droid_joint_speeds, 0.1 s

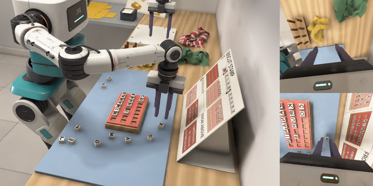R joints 88 37 -86 71 -92 92 -50, 568 -265 75, -1 0 -100, 99 -11 -1, 27. L joints 125 40 -116 93 -64 87 135, 482 227 204, 0 0 -100, 100 -2 0, 77. Torso joints 288. Base. Camera 602 -1035 664, -13 83 -55, 98 19 5

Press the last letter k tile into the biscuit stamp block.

[-0.09, -0.01, -0.02, -0.03, -0.04, -0.10, -0.02, 0.79, 0.00, 0.00, 0.00, 0.00, 0.00, 0.00, 0.00, 0.40, 0.000, 0.000, 0.000, 0.00]
